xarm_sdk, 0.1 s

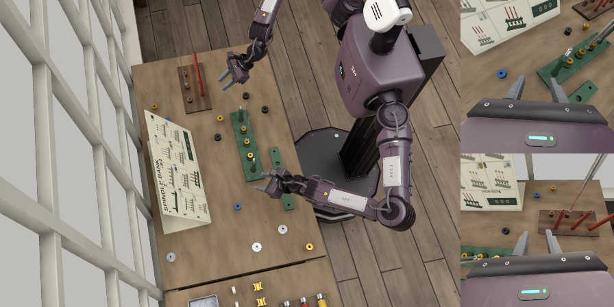R 545 -213 177, 69 9 -72, 14 -99 0, 34. L 479 208 96, 55 -46 -70, -64 -77 0, 52. Base. Camera 684 774 1744, -6 -39 -92, -98 20 -2
right.set_servo_cartesian([544.9, -213.0, 176.6, 179.9, -44.3, 8.0])
right.set_gripper_position(264)
left.set_servo_cartesian([479.2, 207.8, 95.7, -180.0, -45.5, -40.1])
left.set_gripper_position(399)
base.move(0.0, 0.0, 0.0)

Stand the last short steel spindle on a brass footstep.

right.set_servo_cartesian([583.2, -250.6, 177.8, 179.9, -44.3, 8.0])
left.set_servo_cartesian([479.1, 207.9, 95.9, -180.0, -45.5, -40.1])
base.move(0.0, -0.1, 0.0)
